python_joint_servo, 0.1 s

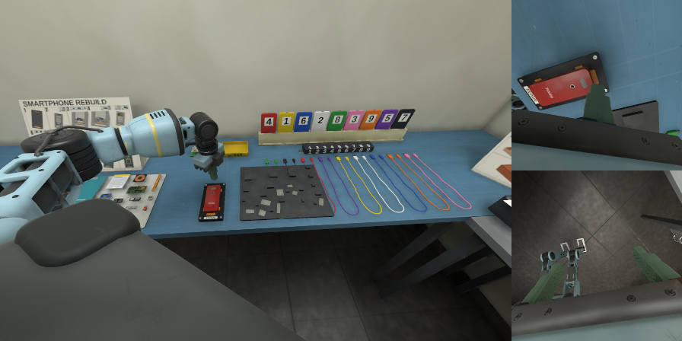R joints 21 117 14 124 120 -86 36, 335 -384 1141, 0 0 -100, 0 -100 0, 110. L joints 91 60 -80 87 81 -83 118, 514 414 888, 0 0 -100, 100 3 0, 0. Torso joints 458. Base. Head 29 43. Camera 155 40 1380, 64 35 -68, 48 -88 0
right.servo_j([0.374, 2.043, 0.240, 2.171, 2.100, -1.506, 0.635])
right.gripper.move(0.110)
left.servo_j([1.597, 1.045, -1.404, 1.515, 1.418, -1.450, 2.064])
left.gripper.move(0.000)
torso.move(0.458)
base.move(0.000, 0.000, 0.000)
head.move(0.499, 0.751)

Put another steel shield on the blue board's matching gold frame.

right.servo_j([0.376, 2.044, 0.240, 2.173, 2.101, -1.507, 0.636])
left.servo_j([1.596, 1.047, -1.403, 1.517, 1.419, -1.449, 2.064])
base.move(0.006, -0.025, -0.025)
